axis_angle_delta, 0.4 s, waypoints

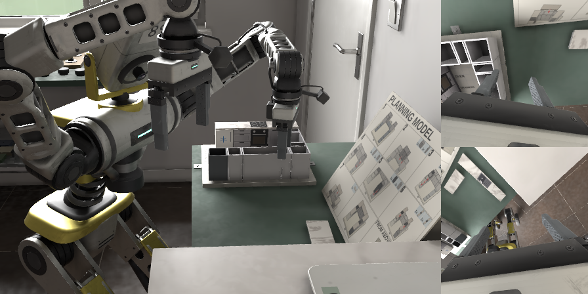R 368 -238 329, 0 0 -100, 0 -100 0, 110. L 357 220 121, 0 1 -100, 25 -97 -1, 64. Base. Camera 820 -915 648, -45 80 -40, 87 49 0

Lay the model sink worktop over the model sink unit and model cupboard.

right position: 0.0 0.0 0.0; rotation: 0.98 0.21 -0.04 0.1
left position: 5.9 -14.2 0.0; rotation: -0.03 -0.06 1.00 8.1
base: 0.0 0.0 0.0
